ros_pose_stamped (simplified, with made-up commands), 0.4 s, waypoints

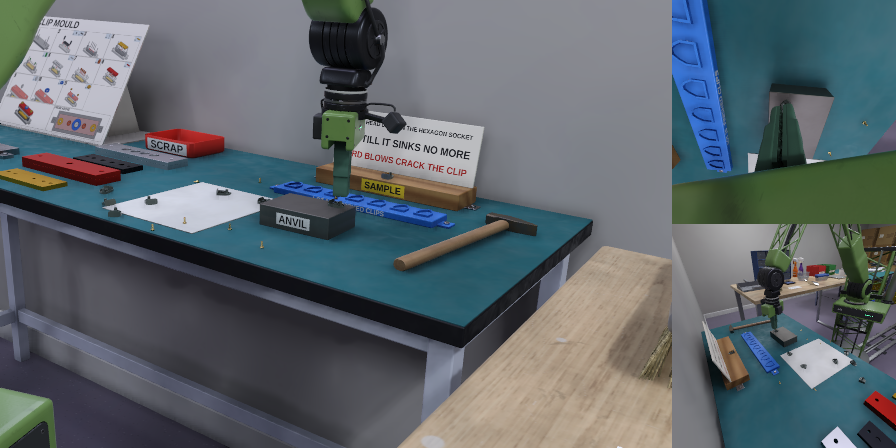R 789 -184 47, 0 0 -100, -99 -11 0, 1. Camera -232 -471 338, 92 26 -30, 29 -96 5
pose: {position: {x: 0.7885, y: -0.1840, z: 0.0468}, orientation: {x: -0.744, y: 0.668, z: 0.000, w: 0.001}}
gripper: {position: 0.0014}

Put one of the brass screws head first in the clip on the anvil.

pose: {position: {x: 0.7886, y: -0.1835, z: 0.0445}, orientation: {x: -0.747, y: 0.665, z: 0.001, w: 0.010}}
gripper: {position: 0.0000}
